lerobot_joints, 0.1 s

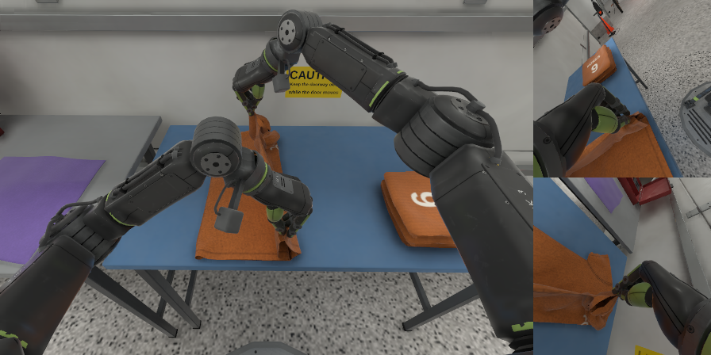R joints 92 6 -74 48 92 -64 -46, 650 37 942, 30 -5 -95, 18 98 0, 0, tips 15 51 123, 27 48 125, 4 47 124, -12 47 121, -28 49 109. L joints 57 20 -53 119 73 -87 -4, 343 -38 865, 0 -1 -100, -4 100 -1, 0, tips 16 -40 125, 22 -52 126, 2 -47 124, -13 -47 122, -27 -49 110. Torso joints 301. Base. Head 0 47. Camera 103 1 1269, 68 0 -73, 0 -100 0
{"right_j1.pos": 91.6, "right_j2.pos": 6.0, "right_j3.pos": -74.4, "right_j4.pos": 48.3, "right_j5.pos": 92.4, "right_j6.pos": -63.8, "right_j7.pos": -45.8, "right_grip.pos": 0, "right_thumb_x.pos": 15.0, "right_thumb_y.pos": 51.0, "right_thumb_z.pos": 122.6, "right_index_x.pos": 26.5, "right_index_y.pos": 48.4, "right_index_z.pos": 125.2, "right_middle_x.pos": 4.4, "right_middle_y.pos": 46.6, "right_middle_z.pos": 124.1, "right_ring_x.pos": -12.5, "right_ring_y.pos": 47.0, "right_ring_z.pos": 121.1, "right_little_x.pos": -27.8, "right_little_y.pos": 49.0, "right_little_z.pos": 109.2, "left_j1.pos": 57.2, "left_j2.pos": 19.6, "left_j3.pos": -53.5, "left_j4.pos": 118.7, "left_j5.pos": 73.1, "left_j6.pos": -86.5, "left_j7.pos": -3.7, "left_grip.pos": 0, "left_thumb_x.pos": 15.6, "left_thumb_y.pos": -40.1, "left_thumb_z.pos": 124.7, "left_index_x.pos": 21.8, "left_index_y.pos": -52.3, "left_index_z.pos": 126.3, "left_middle_x.pos": 2.5, "left_middle_y.pos": -46.5, "left_middle_z.pos": 124.2, "left_ring_x.pos": -12.6, "left_ring_y.pos": -46.8, "left_ring_z.pos": 122.0, "left_little_x.pos": -27.1, "left_little_y.pos": -48.8, "left_little_z.pos": 109.5, "t1.pos": 300.6, "forward.pos": 0.0, "left.pos": 0.0, "turn_left.pos": 0.0, "pan.pos": 0.1, "tilt.pos": 46.9}

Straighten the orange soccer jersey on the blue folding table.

{"right_j1.pos": 92.6, "right_j2.pos": 9.8, "right_j3.pos": -73.9, "right_j4.pos": 49.1, "right_j5.pos": 95.3, "right_j6.pos": -67.0, "right_j7.pos": -47.9, "right_grip.pos": 0, "right_thumb_x.pos": 17.0, "right_thumb_y.pos": 65.0, "right_thumb_z.pos": 115.6, "right_index_x.pos": 19.5, "right_index_y.pos": 37.4, "right_index_z.pos": 120.2, "right_middle_x.pos": 4.6, "right_middle_y.pos": 43.5, "right_middle_z.pos": 122.6, "right_ring_x.pos": -12.5, "right_ring_y.pos": 47.0, "right_ring_z.pos": 121.2, "right_little_x.pos": -27.7, "right_little_y.pos": 49.2, "right_little_z.pos": 109.1, "left_j1.pos": 58.2, "left_j2.pos": 17.3, "left_j3.pos": -54.2, "left_j4.pos": 117.4, "left_j5.pos": 72.4, "left_j6.pos": -86.7, "left_j7.pos": -2.6, "left_grip.pos": 0, "left_thumb_x.pos": 20.7, "left_thumb_y.pos": -79.1, "left_thumb_z.pos": 102.5, "left_index_x.pos": 18.0, "left_index_y.pos": -26.4, "left_index_z.pos": 113.3, "left_middle_x.pos": 4.6, "left_middle_y.pos": -38.3, "left_middle_z.pos": 119.7, "left_ring_x.pos": -12.6, "left_ring_y.pos": -47.3, "left_ring_z.pos": 122.0, "left_little_x.pos": -27.5, "left_little_y.pos": -49.2, "left_little_z.pos": 109.1, "t1.pos": 301.5, "forward.pos": 0.0, "left.pos": 0.0, "turn_left.pos": 0.0, "pan.pos": 0.0, "tilt.pos": 47.0}
